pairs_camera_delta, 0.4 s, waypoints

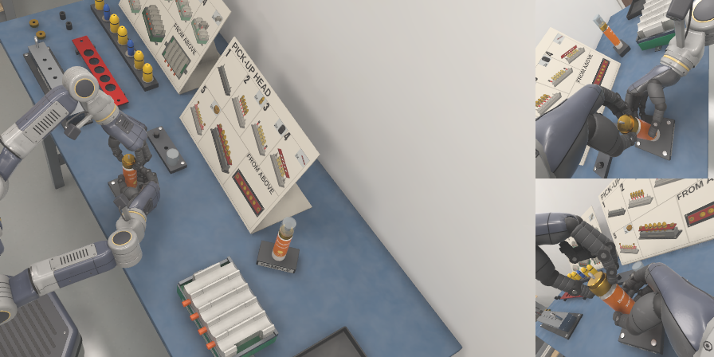R -345 -9 1575, -57 -53 63, 82 -40 41, 28, tips 15 25 124, 21 68 125, 5 69 125, -12 68 122, -28 65 109. L -338 -44 1529, -14 55 82, -94 -33 6, 25, tips 16 -26 124, 24 -66 125, 7 -65 125, -10 -41 57, -22 -41 51. Base. Camera 2268, 14 -56 -82

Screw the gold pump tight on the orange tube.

R: position x=+0 y=+0 z=+0 rotation rx=+0.0 ry=-0.1 rz=+0.0 grip=-15 thumb thumb_x=+0 thumb_y=+20 thumb_z=-6 index index_x=+0 index_y=-11 index_z=-3 middle middle_x=+0 middle_y=-7 middle_z=-2 ring ring_x=+0 ring_y=-3 ring_z=+0 little little_x=+0 little_y=+0 little_z=+0 | L: position x=+0 y=+1 z=+0 rotation rx=-7.1 ry=+25.5 rz=+37.2 grip=-15 thumb thumb_x=+1 thumb_y=-21 thumb_z=-7 index index_x=-2 index_y=+11 index_z=-4 middle middle_x=+0 middle_y=+10 middle_z=-4 ring ring_x=-1 ring_y=-1 ring_z=-1 little little_x=+0 little_y=+0 little_z=+0 | base forward=+0 left=+0 turn_left=+0.0
